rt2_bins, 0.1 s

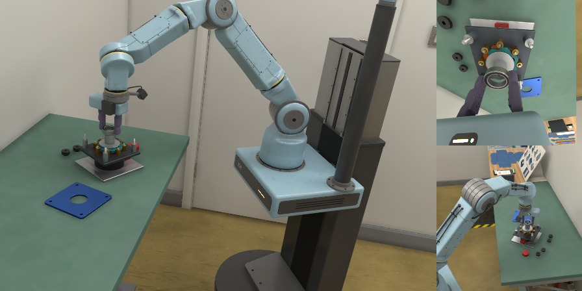R 619 38 121, 0 -1 -100, -68 73 0, 40. Base. Camera 825 1254 692, -35 -83 -44, -93 34 11

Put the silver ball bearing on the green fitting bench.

0 133 116 128 128 128 128 126 128 128 128
